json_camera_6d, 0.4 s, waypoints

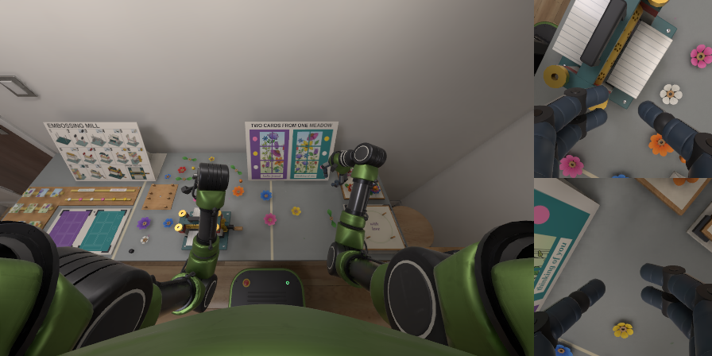R 284 3 792, 0 54 84, 65 64 -41, 31, tips 0 -25 145, 12 24 147, -12 23 146. L -214 90 679, -18 65 74, -43 -73 53, 27, tips 0 22 145, 12 -21 147, -12 -21 147. Base. Head 0 57. Camera 801, 0 -54 -84
{"right": {"position": [0.284, 0.003, 0.792], "rotation": [0.763, -0.546, 0.346, 0.646, 0.644, -0.410], "gripper": 0.031, "thumb": [0.000, -0.025, 0.145], "index": [0.012, 0.024, 0.147], "middle": [-0.012, 0.023, 0.146]}, "left": {"position": [-0.214, 0.090, 0.679], "rotation": [-0.883, 0.229, -0.409, -0.434, -0.728, 0.530], "gripper": 0.027, "thumb": [0.000, 0.022, 0.145], "index": [0.012, -0.021, 0.147], "middle": [-0.012, -0.021, 0.147]}, "base": [0.000, 0.000, 0.000], "head": [0.000, 1.000]}

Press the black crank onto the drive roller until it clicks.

{"right": {"position": [0.283, 0.004, 0.791], "rotation": [0.763, -0.547, 0.345, 0.646, 0.643, -0.411], "gripper": 0.031, "thumb": [0.000, -0.025, 0.145], "index": [0.012, 0.024, 0.146], "middle": [-0.012, 0.024, 0.146]}, "left": {"position": [-0.355, 0.083, 0.677], "rotation": [-0.579, 0.623, -0.526, -0.815, -0.455, 0.358], "gripper": 0.027, "thumb": [0.000, 0.023, 0.145], "index": [0.012, -0.021, 0.147], "middle": [-0.012, -0.021, 0.147]}, "base": [0.000, 0.000, 0.000], "head": [0.000, 1.000]}
